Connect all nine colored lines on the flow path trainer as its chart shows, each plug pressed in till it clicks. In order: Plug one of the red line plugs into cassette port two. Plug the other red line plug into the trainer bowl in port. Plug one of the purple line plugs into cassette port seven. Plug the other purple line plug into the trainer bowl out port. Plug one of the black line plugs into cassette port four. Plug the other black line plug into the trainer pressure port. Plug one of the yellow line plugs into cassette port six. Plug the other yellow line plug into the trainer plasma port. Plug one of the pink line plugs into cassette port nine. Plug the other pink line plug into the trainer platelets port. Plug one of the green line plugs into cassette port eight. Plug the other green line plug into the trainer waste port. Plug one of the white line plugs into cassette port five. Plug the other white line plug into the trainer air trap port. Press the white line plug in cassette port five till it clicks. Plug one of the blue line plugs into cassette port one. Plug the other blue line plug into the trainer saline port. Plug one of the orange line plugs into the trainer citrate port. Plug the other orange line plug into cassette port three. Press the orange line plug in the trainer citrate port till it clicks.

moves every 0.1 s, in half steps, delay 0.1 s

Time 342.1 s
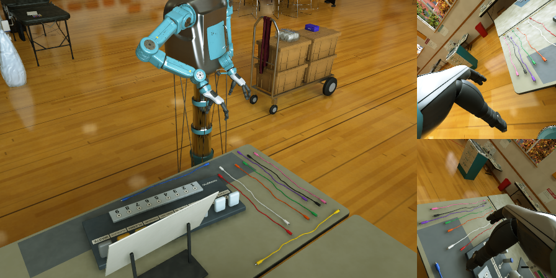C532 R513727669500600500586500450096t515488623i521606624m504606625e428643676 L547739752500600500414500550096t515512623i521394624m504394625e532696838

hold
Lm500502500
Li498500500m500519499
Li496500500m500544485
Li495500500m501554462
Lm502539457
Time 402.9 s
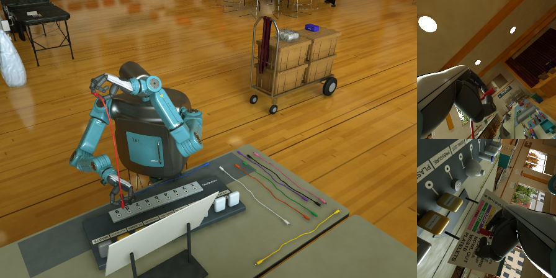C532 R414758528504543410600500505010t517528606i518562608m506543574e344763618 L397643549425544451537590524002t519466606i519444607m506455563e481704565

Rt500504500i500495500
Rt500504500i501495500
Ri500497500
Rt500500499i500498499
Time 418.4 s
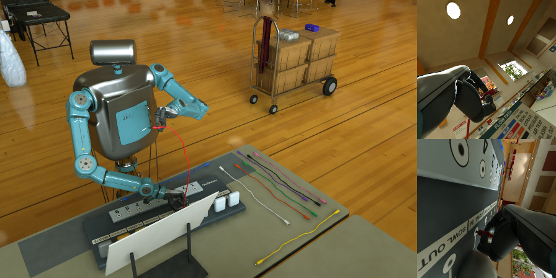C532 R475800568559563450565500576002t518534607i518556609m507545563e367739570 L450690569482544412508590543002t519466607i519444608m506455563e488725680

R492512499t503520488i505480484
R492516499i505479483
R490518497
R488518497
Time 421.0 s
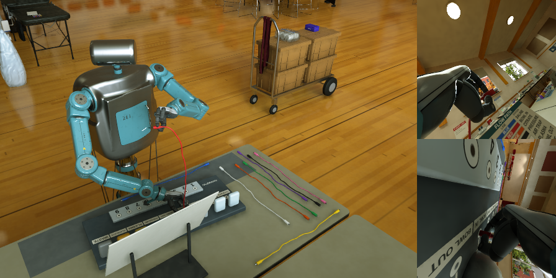C532 R475803568560563450565499576001t517534607i518556609m507545563e368739570 L450690569482544412508590543002t518466607i519444608m506455563e488725680

R498498498t500499500i500501500
Rt500498500
Rt500497500i500502499
Rt500497500i500502499
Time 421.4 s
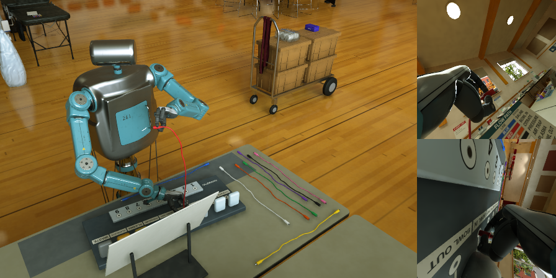C532 R475802568559564450565500576003t517534607i518557610m507545563e368739570 L450690569482544412508590543002t518466607i519444608m506455563e488725680

Rt499495501i499507499m500499502
Rt500497500i499507499m500499505
Rt500500499i499504499m500500506
R500500500i500500499m500500506
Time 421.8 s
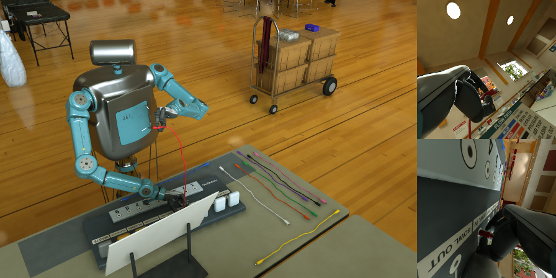C532 R475802568559564450565500576011t517529607i517564609m507544565e368739570 L450690569482544412508590543002t518466607i519444608m506455563e488725680

R498500500m500500505
R494498504m500499505
R489496511
R479488521
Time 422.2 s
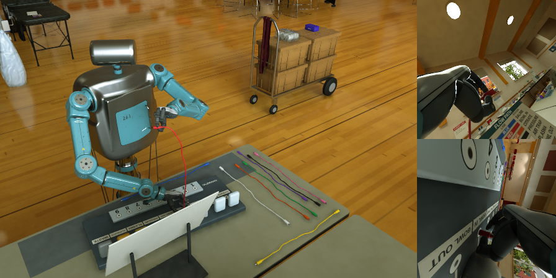C532 R474802568559564450565500576009t517530606i518564608m507544572e367739570 L450690569482544412508590543002t518466607i519444608m506455563e488725680

R468480528
R456466537
R451452541
R453434541
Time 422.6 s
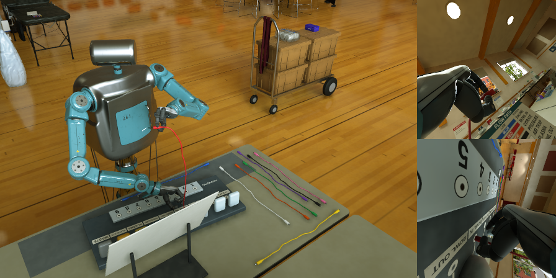C532 R468798574559564450565500576009t517530606i518564608m507544574e357743572 L450690569482544412508590543002t518466607i519444608m506455563e488725680

R458420537
R466408532e463490492
R472404528e475486488
R479422521e487484487
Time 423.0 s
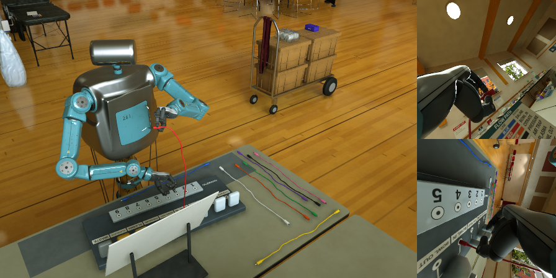C532 R460784581559563450565500576009t517530606i518564608m507544574e346743572 L450690569482544412508590543002t518466607i519444608m506455563e488725680

R487444513e495488488
R494472506e500494494
R498490502e500498498
hold
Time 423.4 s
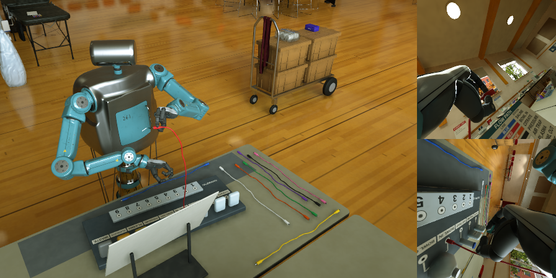C532 R455769585559564450565500576009t517530606i518564608m507544574e344741570 L450690569482544412508590543002t518466607i519444608m506455563e488725680

hold
hold
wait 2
R493496492 L502510506
R485490483 L503522514
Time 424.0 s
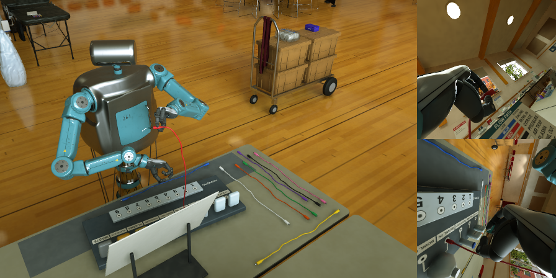C532 R455769585559564450565500576009t517530606i518564608m507544574e344741570 L450690569482544412508590543002t518466607i519444608m506455563e488725680

R474482470504504502500 L508542526502500498500
R465476460508508501500 L512558535503500492500
R463472454514514501500 L513570543505502484500
R463472452518520501500 L513572545506502478500t501493497
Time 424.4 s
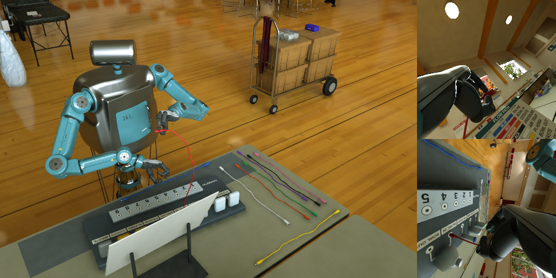C532 R450765579557565450567498574009t517530606i518564608m507544574e339736567 L452698574484545412511589544002t517466607i519444608m506455563e489729687

R465472456522526502500 L511572543510500469500
R467474460526528502500 L511568541512500463500t502491496i502508495
R469476460526530500500 L511566541513502461500t501493497i501507496
R469476458526530500500 L511566541513502461500t501491496i502508495
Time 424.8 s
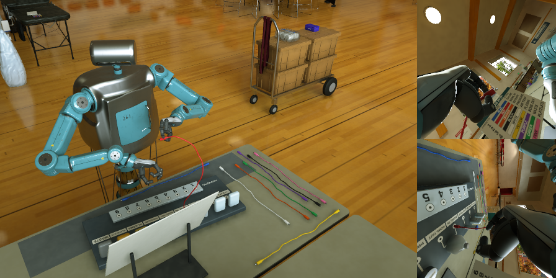C532 R442760570548574452579488561009t517530606i518564608m507544574e331730565 L455714584494553415529582549002t518466607i519444608m506455563e494729699

R467476458528528500500 L511566539514502463500t501490495i502509494e525468538
R467474456528528498500 L509566539514502463500t501488494i502511493e520470535
R467474456528528498500 L509568539513500461500t502487493i502512492e516476533
R465474456528528498500 L511568541513500461500t502486493i501513492e510484529
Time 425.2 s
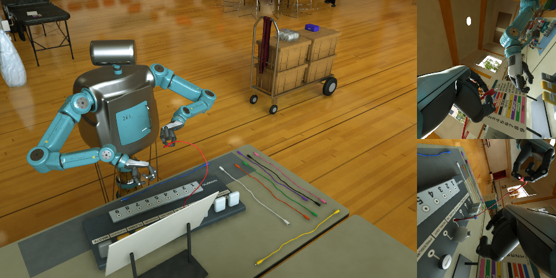C532 R436756562539582458588479542009t517530606i518564608m507544574e324724564 L457726591507560420548568555001t518466607i520444607m506455563e499723707

R463474454528528496500 L509568541514502463500e508488528
R463474452528528494500 L509568539514502463500
R463472452528528494500 L509568539513500461500t502488494i503512493
R461472451528528494500 L509568539513500461500i503512492
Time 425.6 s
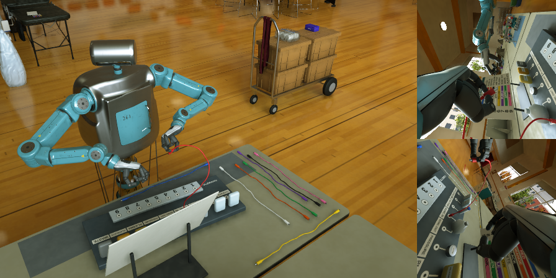C532 R428750553534589468594471518009t517530606i518564608m507544574e317716564 L460741600524563426565547560001t518465606i519444607m506455563e500721713

R458472449528526494500 L511568541513500461500i503512493
R458472449528526492500 L511568539514502463500t501490495i502510494
R463474452524524492500 L510570533512502465500t500494497i501507496
R467478460522520493500 L512572525510500469500t500494498i501506497
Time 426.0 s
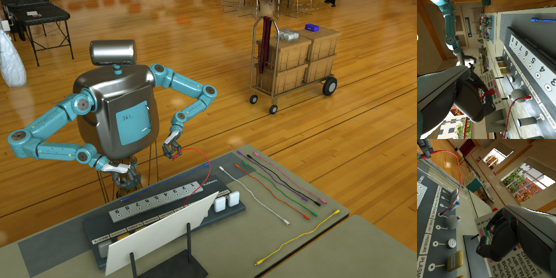C532 R420744543533592481594465493009t517530606i518564608m507544574e310703564 L462755609541560431575521563001t518465606i519444607m506455563e500722717

R476484470516514493500 L517576511508500477500
R485490479508510495500 L522576493505500486500
R491496491 L525576478e485528485
R498498496502502500500 L526574470
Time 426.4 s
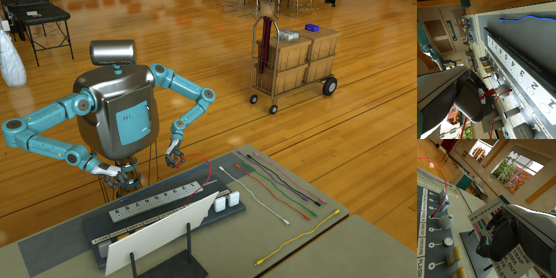C532 R414740535536593489589463475009t517530606i518564608m507544574e307692565 L467772613553555435577501563002t518466607i519444608m506455563e497728718

R500500500 L528566468t501493497i501507496
L526556468500500500500t502491496i502508495
L524544470t501490495i502509494
L520534475t501488494i502511493
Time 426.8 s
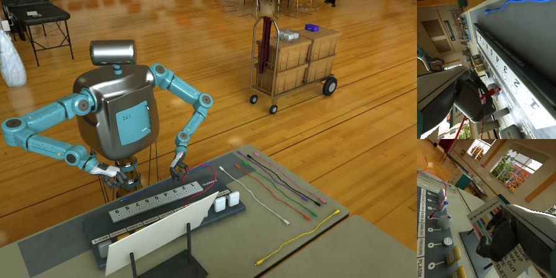C532 R413740535536593490589463474009t517530606i518564608m507544574e306692565 L472786606553554435577500563002t518466607i519444608m506455563e493734714

L515524481t501489495i502510494
L509514487t501494497i499506496
L506506494i497506496
hold
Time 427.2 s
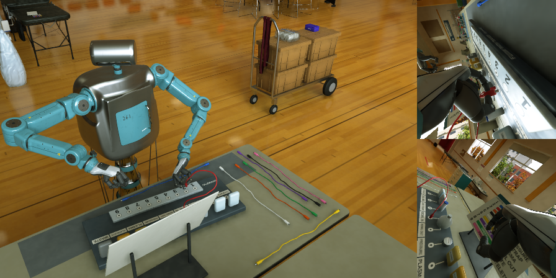C532 R413740535536593490589463474009t517530606i518564608m507544574e306692565 L475792602553554435577500563001t517465606i523445607m506455563e491737710

hold
hold
hold
hold
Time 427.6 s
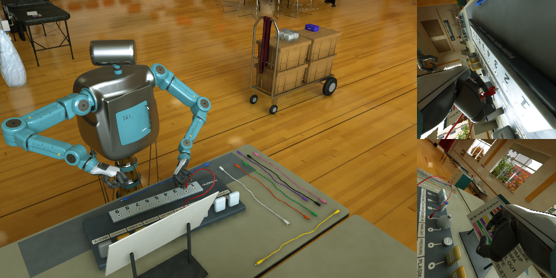C532 R413740535536593490589463474009t517530606i518564608m507544574e306692565 L476792602553554435577500564002t518466607i520444607m506455563e491737710

hold
hold
hold
hold
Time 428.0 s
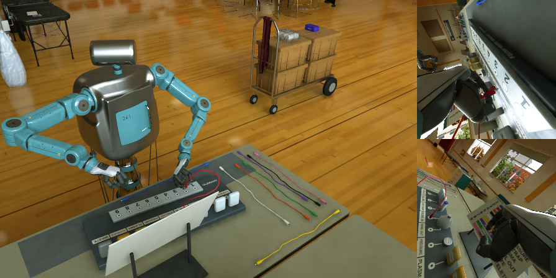C532 R413740535536593490589463474009t517530606i518564608m507544574e306692565 L476792602553554435577500564002t518466606i520444607m506455563e491737710

hold
hold
hold
hold
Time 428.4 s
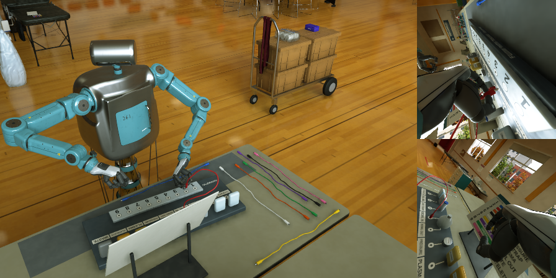C532 R413740535536593490589463474009t517530606i518564608m507544574e306692565 L476792602553554435577500564002t518466606i520444607m506455563e491737710

hold
L500504500496500496500
L498506500487500491500
L496510500481500483500
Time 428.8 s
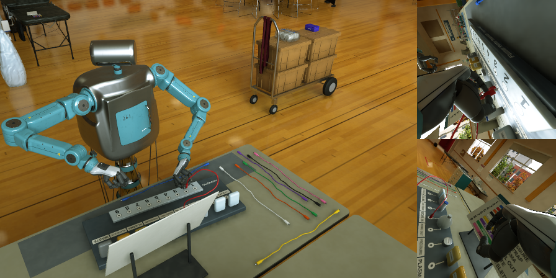C532 R413740535536593490589463474009t517530606i518564608m507544574e306692565 L476793601554552434577500563002t518466606i520444607m506455563e490738711

L496512500477500482500t502493497
L496512502481500485500
L498512504489498489500t502491496i501508495
L500508502t501492496i500507496
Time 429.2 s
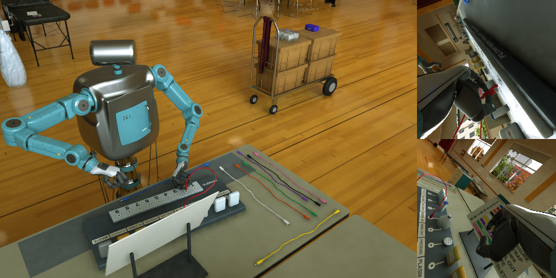C532 R413740535536593490589463474009t517530606i518564608m507544574e306692565 L475794601559536428577500563002t519466607i520444607m506455563e479750717

L500506502t501493497i500506497
L500506500498500500500
L500506502
L500506502
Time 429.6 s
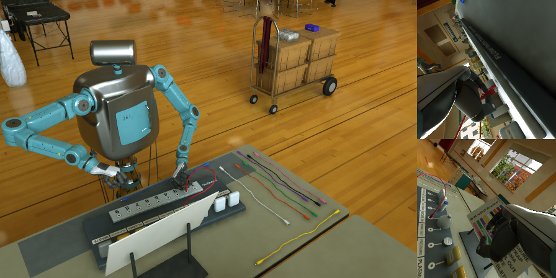C532 R413740535536593490589463474009t517530606i518564608m507544574e306692565 L475796602560534428577500564002t519466607i519444607m506455563e475753718

L500504504
hold
L498504502502500500500
L500504502508500505500t501491496i502508496
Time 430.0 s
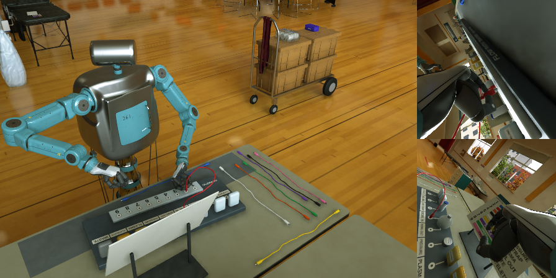C532 R413740535536593490589463474009t517530606i518564608m507544574e306692565 L475796602560534428577500564002t519466607i519444607m506455563e473754719

L500504500513500511500t501490495i502509495
L502504500517500515500t501488494i502511493
L502504502519500515500t502487493i502512492
L502502504519500515500t502486493i501514491
